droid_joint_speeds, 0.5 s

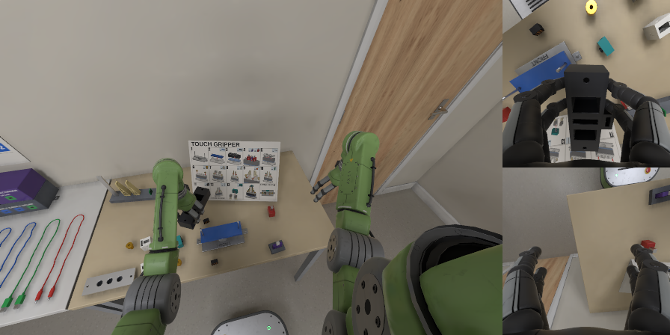R joints 30 -11 83 39 123 144 9, 461 -420 201, 0 0 -100, 10 99 0, 126, tips 18 -74 147, 18 74 147, -18 74 147, -18 -74 147. L joints -7 -2 51 67 65 -153 -46, 515 143 152, 0 0 -100, 46 89 0, 50, tips 18 33 146, 18 -33 146, -18 -33 146, -18 33 146. Torso joints 826. Base. Camera 112 -18 821, 66 -14 -74, -21 -98 0

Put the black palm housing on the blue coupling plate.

[0.00, 0.00, 0.01, -0.01, -0.01, 0.01, -0.01, 0.00, 0.000, 0.000, 0.000, 0.000, 0.000, 0.000, 0.000, 0.000, 0.000, 0.000, 0.000, 0.000, -0.28, -0.19, 0.26, 0.05, 0.40, -0.43, -0.82, 0.72, 0.000, 0.000, 0.000, 0.000, 0.000, 0.000, 0.000, 0.000, 0.000, 0.000, 0.000, 0.000, -0.005, 0.000, 0.000, 0.000]
